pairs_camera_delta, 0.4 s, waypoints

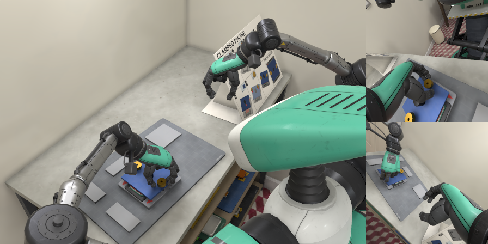R 111 -80 947, 0 77 64, -96 -19 23, 34, tips 15 22 124, 24 71 125, 6 72 125, -10 41 66, -21 39 60. L -64 175 945, 0 78 63, -96 18 -22, 31, tips 15 -24 124, 24 -70 125, 6 -70 125, -10 -40 63, -22 -39 56. Base. Camera 795, -1 -77 -64

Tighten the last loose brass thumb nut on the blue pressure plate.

R: position x=+0 y=+0 z=+0 rotation rx=+0.1 ry=+0.0 rz=+0.0 grip=-1 thumb thumb_x=+0 thumb_y=-1 thumb_z=+0 little little_x=+0 little_y=+0 little_z=+0 | L: position x=+2 y=-1 z=-1 rotation rx=+0.6 ry=-35.6 rz=-28.9 grip=+1 thumb thumb_x=+0 thumb_y=+0 thumb_z=+0 index index_x=+0 index_y=+0 index_z=+0 middle middle_x=+0 middle_y=+0 middle_z=+0 ring ring_x=+0 ring_y=+0 ring_z=+3 little little_x=+1 little_y=+0 little_z=+3
